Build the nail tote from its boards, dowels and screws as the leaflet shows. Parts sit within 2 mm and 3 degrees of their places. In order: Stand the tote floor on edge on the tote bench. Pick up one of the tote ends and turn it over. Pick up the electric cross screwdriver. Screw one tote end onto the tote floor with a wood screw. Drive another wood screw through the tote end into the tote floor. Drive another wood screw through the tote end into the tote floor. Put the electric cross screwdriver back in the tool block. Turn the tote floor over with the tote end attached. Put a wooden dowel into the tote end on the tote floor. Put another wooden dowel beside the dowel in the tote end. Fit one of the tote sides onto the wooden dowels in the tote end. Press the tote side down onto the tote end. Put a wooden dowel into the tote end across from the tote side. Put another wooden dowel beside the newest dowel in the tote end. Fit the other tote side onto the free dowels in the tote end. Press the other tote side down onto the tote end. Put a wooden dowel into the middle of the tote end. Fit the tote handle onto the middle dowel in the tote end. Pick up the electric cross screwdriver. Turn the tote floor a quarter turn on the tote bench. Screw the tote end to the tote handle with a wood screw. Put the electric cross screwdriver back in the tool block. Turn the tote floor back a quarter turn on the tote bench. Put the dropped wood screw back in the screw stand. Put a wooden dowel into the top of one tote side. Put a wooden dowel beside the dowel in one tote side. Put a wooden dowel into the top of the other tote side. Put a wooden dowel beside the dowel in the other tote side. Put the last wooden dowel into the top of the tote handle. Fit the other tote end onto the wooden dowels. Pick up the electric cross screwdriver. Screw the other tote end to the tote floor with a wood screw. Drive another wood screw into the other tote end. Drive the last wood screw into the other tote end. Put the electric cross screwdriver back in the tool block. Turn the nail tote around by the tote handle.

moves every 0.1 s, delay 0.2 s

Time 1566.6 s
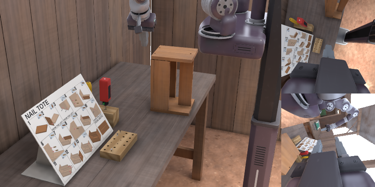C525 R563582710471500404500400500045e588524730 L502613602512590541596500472000e529500584

hold
hold
hold
B500501500
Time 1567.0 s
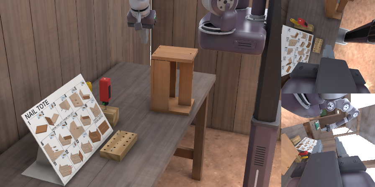C525 R562581710471500404500400500045e588523730 L502612601512590541596500472000e530499584

B500509500
B501522500
B501536499
B501548499
